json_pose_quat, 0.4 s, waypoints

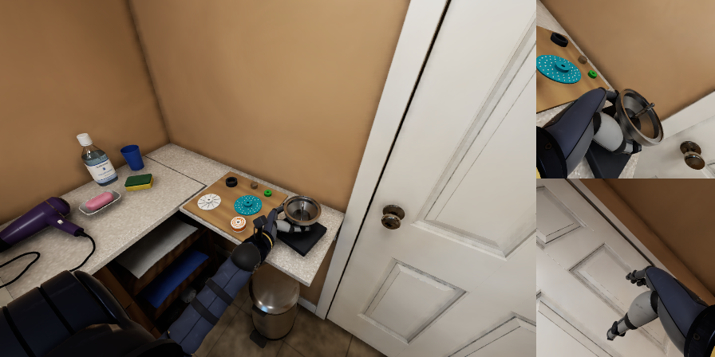R 519 -397 474, 98 22 2, 21 -96 18, 96, tips 15 -12 123, 21 106 124, 4 106 125, -13 107 122, -28 104 102. L 570 223 78, 76 -62 -20, -62 -78 5, 76, tips 15 -1 124, 24 -92 126, 6 -91 125, -10 -42 57, -22 -41 52. Base. Head 33 38. Camera 123 47 596, 66 43 -61, 55 -84 0
{"right": {"position": [0.519, -0.397, 0.474], "rotation": [0.016, -0.687, -0.139, -0.713], "gripper": 0.096, "thumb": [0.015, -0.012, 0.123], "index": [0.021, 0.106, 0.124], "middle": [0.004, 0.106, 0.125], "ring": [-0.013, 0.107, 0.122], "little": [-0.028, 0.104, 0.102]}, "left": {"position": [0.570, 0.223, 0.078], "rotation": [0.226, 0.736, -0.242, 0.590], "gripper": 0.076, "thumb": [0.015, -0.001, 0.124], "index": [0.024, -0.092, 0.126], "middle": [0.006, -0.091, 0.125], "ring": [-0.010, -0.042, 0.057], "little": [-0.022, -0.041, 0.052]}, "base": [0.000, 0.000, 0.000], "head": [0.578, 0.659]}

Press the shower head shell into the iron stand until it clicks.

{"left": {"position": [0.565, 0.227, 0.078], "rotation": [0.224, 0.738, -0.243, 0.588], "gripper": 0.079, "thumb": [0.015, 0.001, 0.124], "index": [0.024, -0.094, 0.125], "middle": [0.006, -0.093, 0.125], "ring": [-0.010, -0.041, 0.063], "little": [-0.022, -0.039, 0.058]}}
